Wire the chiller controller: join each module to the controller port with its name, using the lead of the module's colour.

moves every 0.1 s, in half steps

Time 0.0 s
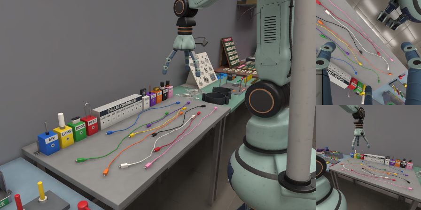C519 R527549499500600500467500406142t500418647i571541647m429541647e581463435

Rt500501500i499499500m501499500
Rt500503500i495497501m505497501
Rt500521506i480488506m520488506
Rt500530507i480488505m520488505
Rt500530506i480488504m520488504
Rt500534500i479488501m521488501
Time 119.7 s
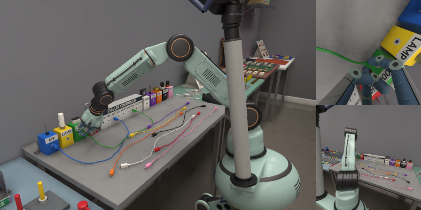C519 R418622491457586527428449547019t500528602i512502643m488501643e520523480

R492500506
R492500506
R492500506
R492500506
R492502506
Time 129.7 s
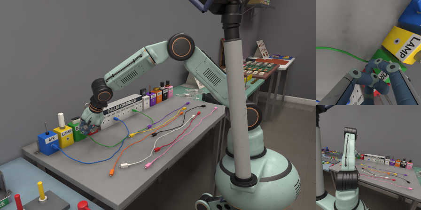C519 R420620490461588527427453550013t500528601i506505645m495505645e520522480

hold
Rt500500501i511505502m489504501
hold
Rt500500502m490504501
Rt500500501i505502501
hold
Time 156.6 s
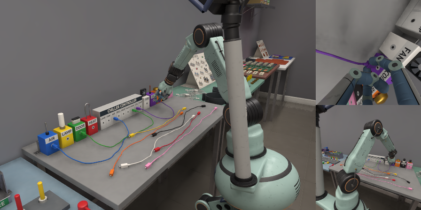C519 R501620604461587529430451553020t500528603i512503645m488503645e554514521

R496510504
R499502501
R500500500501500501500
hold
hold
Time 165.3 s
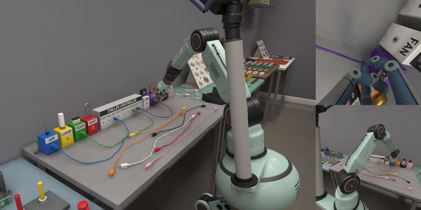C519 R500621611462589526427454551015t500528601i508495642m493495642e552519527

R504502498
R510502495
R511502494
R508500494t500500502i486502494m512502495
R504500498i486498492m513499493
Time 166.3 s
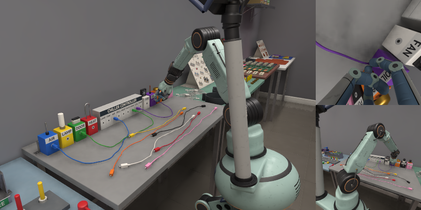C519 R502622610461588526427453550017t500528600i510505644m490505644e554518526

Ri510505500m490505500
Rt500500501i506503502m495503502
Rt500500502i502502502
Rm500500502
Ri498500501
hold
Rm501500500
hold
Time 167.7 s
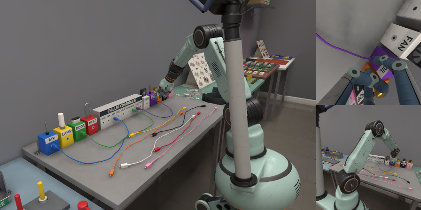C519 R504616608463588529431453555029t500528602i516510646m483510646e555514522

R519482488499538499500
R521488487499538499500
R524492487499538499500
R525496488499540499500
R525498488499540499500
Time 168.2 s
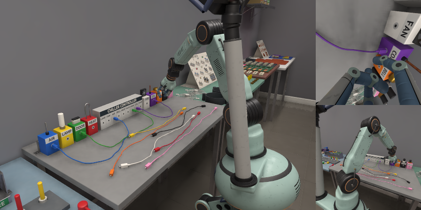C519 R510613605474589538451454574028t500528602i516510646m483510646e557509515

R525500488499540499500
R524500489499540499500
R524502489499540499500
R524504489500540500500
R525504491500540500500
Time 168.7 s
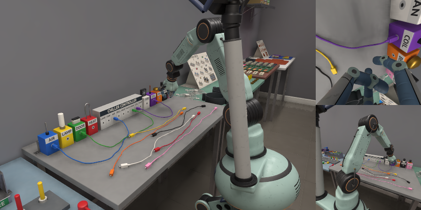C519 R518613602492589544484455588029t500528602i516510646m483510646e556508511

R525504491499540499500
R524504492497540500500
R524504492499540501500
R525504491500538500500
R525504491499538499500
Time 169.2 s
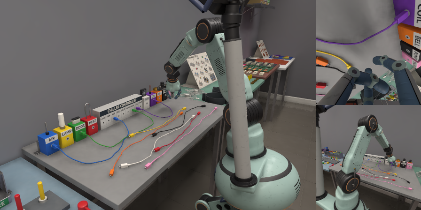C519 R525614600508590543516456588029t500528602i516510646m483510646e556508511

R524504492497540500500
R522504494497540500500
R524506492500540500500
R524506492500538500500
R524506492497538500500
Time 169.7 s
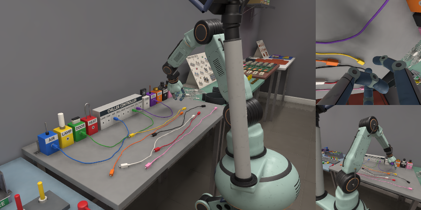C519 R532616597523590537548457577028t500528602i516510646m483510646e554509513

R525506494497538500500
R524506495500536500500
R521504495500528500500
R514502497500520500500
R507502498500510500500
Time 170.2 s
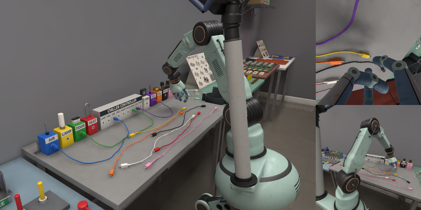C519 R538617596531591529567458561028t500528602i516510646m483510646e553511515

hold
hold
hold
R490510505
R480520509500498500500
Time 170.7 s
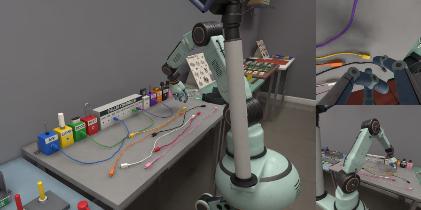C519 R537618596532591528568458560029t500528602i516510646m483510646e553512516

R483532509500496500500
R490538505
R496532502
R499520501
R504510498
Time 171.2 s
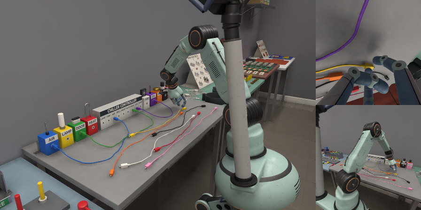C519 R535626597532591528567458561029t500528602i516510646m483510646e550516520

R508504494
R512500490
R517500488
R515506490
R513512493
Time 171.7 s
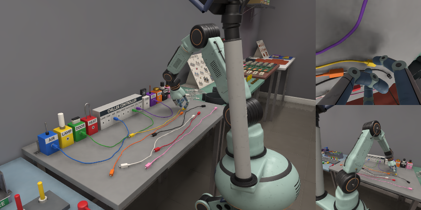C519 R538627595531591528567458561028t500528602i516510646m483510646e551514519

R507512496
R504512498
hold
hold
hold
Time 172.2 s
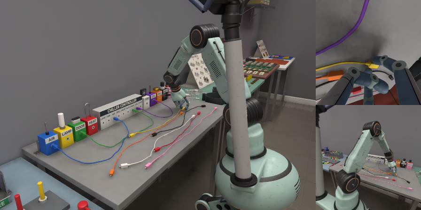C519 R539629594531591528567458561028t500528602i516510646m483510646e551515519

R500478500
R500456500500498500500
R500446500
R500450500500498500500
R500470500
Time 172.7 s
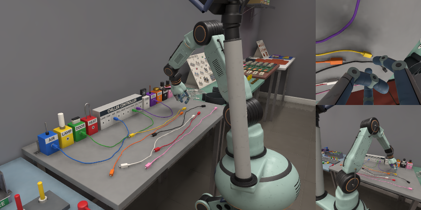C519 R539618595531591529567458562029t500528602i516510646m483510646e554511515

hold
hold
hold
R496500496500504500500
R490500493500510500500
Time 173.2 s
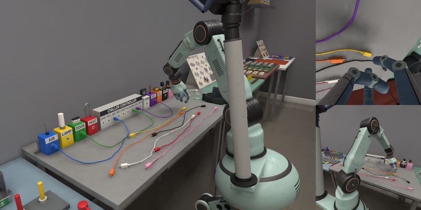C519 R538617594532591528568458560029t500528602i516510646m483510646e554510514

R484500491500520500500
R480502486500526500500
R477502484500530500500
R477502484500530500500
R478502485500530500500
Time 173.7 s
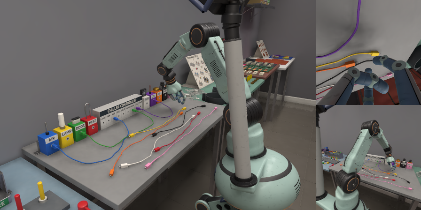C519 R533618590538591520581457541028t500528602i516510646m483510646e550513516

R478502485499528501500
R484502488499522501500
R490500493500516500500
R494500497
hold
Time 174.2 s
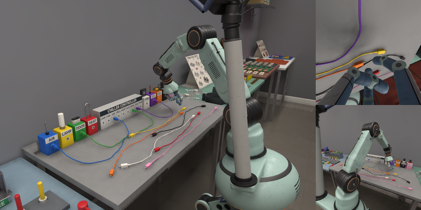C519 R530618588540591514586458528029t500528602i516510646m483510646e548516518

hold
R501500499
R501502499
R501506499500494500500
R503514500500486500500
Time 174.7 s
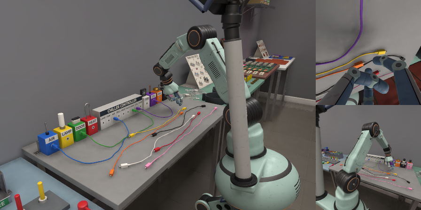C519 R530619587540591514586458530029t500528602i516510646m483510646e548515518

R507526498500476500500
R508534497500470500500
R507538498500472500500
R504538498500480500500
R501528499500490500500
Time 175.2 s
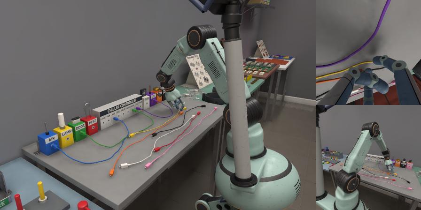C519 R532628587536591523576458549028t500528602i516510646m483510646e548515518

R500516500
hold
hold
hold
hold
R500502500
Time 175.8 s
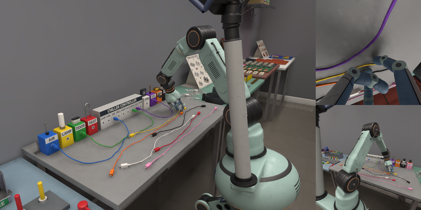C519 R532629587535591523576458549028t500528602i516510646m483510646e547516518

hold
R500504500
R500504500
R500500500
Ri500499500m500499501
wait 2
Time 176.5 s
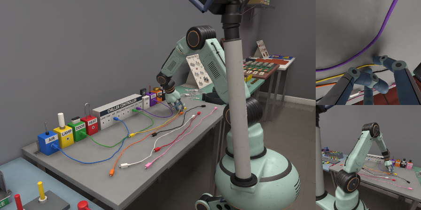C519 R532630587536591523576458549028t500528602i516510646m484510646e547516519

hold
hold
Rm499499500
R500500500
hold
Rm498499499
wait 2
Ri492495500m509496500
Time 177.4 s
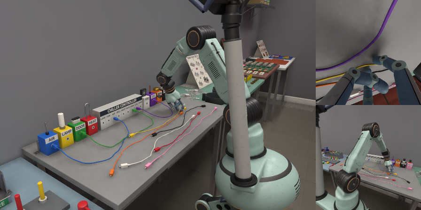C519 R532630587535591523576458549028t500528602i516509646m482509646e547516518

Ri483490490m518491490
Ri483490490
Ri483491489m517491489
Ri484492487m515493489
Ri486495490m514495491
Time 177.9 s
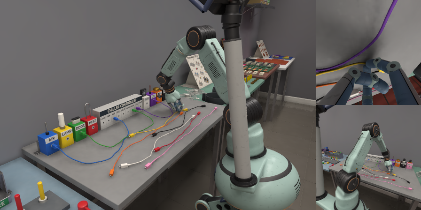C519 R532630587535591523576458549010t500528602i505499641m494499640e547516518

Ri487497491m513497492
Rt500500498i487498492
hold
Rt500500499
hold
Rt500500501
R500498500t500500502
R496490496
R487482490
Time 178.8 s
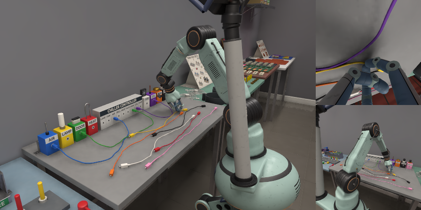C519 R531629587535591523576458549011t500528602i506498640m494497639e547516518

R474472484
R463466478t500500499
R451476473t500500498
R450494472
R460516476
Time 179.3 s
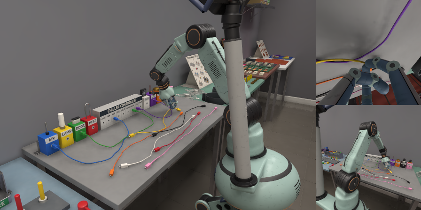C519 R521623581536591523576458549011t500528601i506498640m494497639e545514514

R473530482
R484526491t500500501
R493516496
R497508500t500500502
Rt500500501
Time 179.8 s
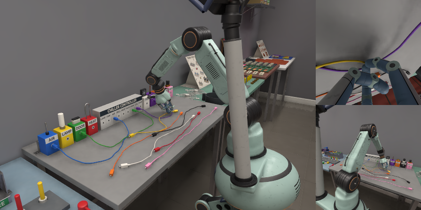C519 R517628578536591523576458549011t500528602i506498640m494497639e542517515

R500500500
Rt500500499
Rt500500498i493501499m507502500
Ri511512506m489512507
hold
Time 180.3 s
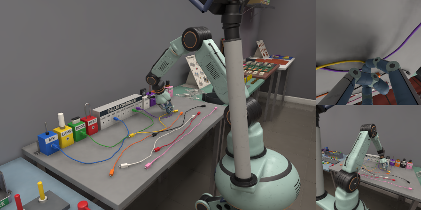C519 R517628578536591523576458549011t500528601i507500642m494500642e542517515

Ri510509504
Rt500500501
Rt500500502
hold
hold
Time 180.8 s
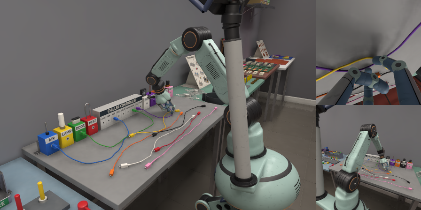C519 R517628578535591523576458549028t500528602i516509646m484509646e542517515

hold
hold
hold
R500484500
R503468503500502500500
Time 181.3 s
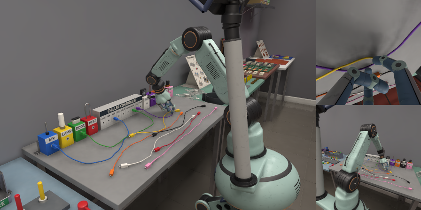C519 R517627578536591523576458549028t500528602i516509646m484509646e542517514

R513460515500512500500
R525462526500524500500
R532470536500530500500
R534478537499530499500
R528486532499524499500
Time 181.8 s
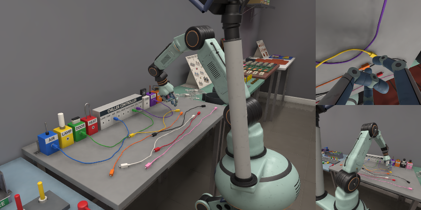C519 R523618585539591515585458533028t500528602i516509646m484509646e545516517

R519492521500516500500
R510496510
hold
hold
hold
R501518499500504500500
